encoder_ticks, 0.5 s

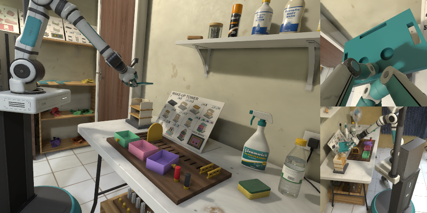R joints -14 6 127 90 42 45, 540 292 1048, 36 78 -51, -1 -54 -84, 10, tips 0 -1 142, -20 7 93, 8 17 151, -8 17 152, -98 -32 140. Torso joints 611. Base. Camera 730 -898 1153, -1 98 -20, 99 3 10
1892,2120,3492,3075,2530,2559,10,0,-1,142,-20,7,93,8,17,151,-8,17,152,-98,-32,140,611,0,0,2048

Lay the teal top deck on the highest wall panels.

1751,2174,3534,3545,2444,2388,0,0,17,128,-20,7,93,4,2,145,-5,2,146,-97,-32,140,611,0,0,2048
